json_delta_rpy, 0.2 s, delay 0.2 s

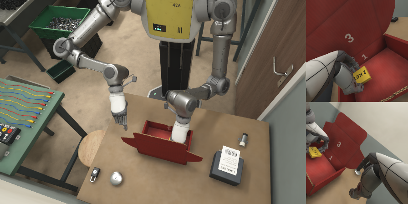R 594 -91 1014, 23 9 -97, 90 37 25, 40, tips 12 12 134, 16 89 135, 7 47 80, -11 44 71. L 600 152 913, 0 0 -100, -100 -2 0, 39, tips 14 -20 134, 26 -75 135, 7 -76 135, -11 -47 60. Base. Camera 925 203 1808, -49 -21 -84, -28 96 -7

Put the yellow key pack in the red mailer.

{"left": {"position": {"x": 0.2, "y": -0.3, "z": -13.5}, "grip": 0.24}}
